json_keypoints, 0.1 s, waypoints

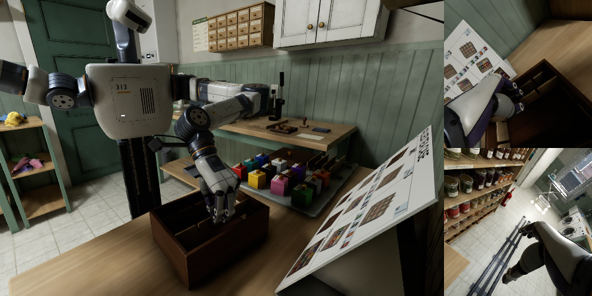R 444 -392 355, 0 0 -100, 42 -91 0, 96, tips 15 -12 123, 21 106 124, 4 106 125, -13 107 122, -28 104 102. L 623 59 79, 4 0 -100, -99 -14 -4, 1, tips 15 -38 124, 24 -54 125, 6 -54 125, -10 -42 57, -22 -42 52. Base. Camera 970 -127 376, -82 48 -32, 51 86 -1
{"right": {"points": [444.5, -392.4, 474.7, 420.1, -339.7, 354.7, 468.7, -445.0, 354.6], "thumb": [14.9, -12.0, 123.1], "index": [21.1, 105.7, 124.2], "middle": [4.0, 106.3, 125.3], "ring": [-12.5, 106.7, 121.6], "little": [-28.1, 104.4, 102.2]}, "left": {"points": [618.3, 58.6, 198.6, 612.5, 57.0, 78.3, 633.4, 60.0, 79.1], "thumb": [15.4, -38.2, 124.0], "index": [23.9, -54.3, 125.3], "middle": [5.8, -54.3, 125.2], "ring": [-10.3, -42.3, 57.1], "little": [-21.6, -41.5, 52.0]}, "base": [0.0, 0.0, 0.000]}

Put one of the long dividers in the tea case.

{"right": {"points": [444.5, -391.7, 474.6, 420.0, -339.0, 354.7, 468.7, -444.3, 354.6]}, "left": {"points": [619.8, 58.2, 188.0, 613.0, 57.2, 67.8, 632.8, 59.9, 68.3], "thumb": [16.5, -43.3, 122.7], "index": [22.6, -51.3, 124.2], "middle": [5.7, -51.7, 124.0], "ring": [-9.7, -40.9, 58.3], "little": [-20.9, -40.5, 53.0]}, "base": [-0.1, 0.3, 0.000]}
